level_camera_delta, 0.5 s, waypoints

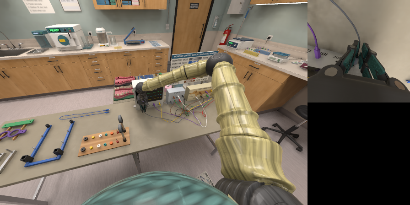R -92 653 640, -1 100 5, -97 0 -25, 11. Base. Head -16 42. Camera 1515, 0 67 74, 100 0 0

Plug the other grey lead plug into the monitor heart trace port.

R499500506500500500489 E501500
